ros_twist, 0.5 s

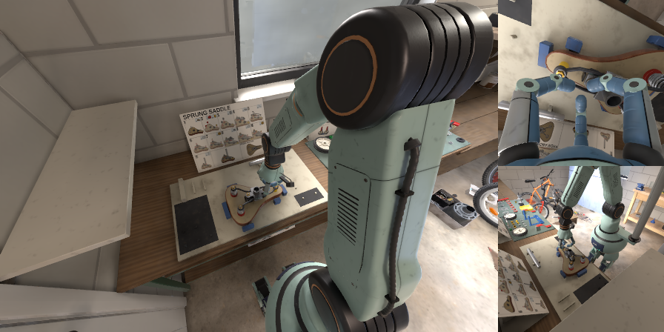R 366 -36 107, 0 0 -100, 17 99 0, 21, tips 0 -18 133, 16 9 132, -16 9 132. Base. Head -22 51. Camera 43 182 709, 59 -23 -77, -37 -93 0

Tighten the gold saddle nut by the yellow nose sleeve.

twist: {linear: {x: -0.002, y: -0.063, z: -0.005}, angular: {x: 0.01, y: 0.00, z: -0.43}}
gripper: {position: 0.020}
thumb: {thumb_x: 0.000, thumb_y: 0.000, thumb_z: 0.000}
index: {index_x: 0.000, index_y: 0.000, index_z: 0.000}
middle: {middle_x: 0.000, middle_y: 0.000, middle_z: 0.000}
cmd_vel: {linear: {x: 0.000, y: 0.000}, angular: {z: 0.000}}
head: {pan: 0.00, tilt: 0.00}
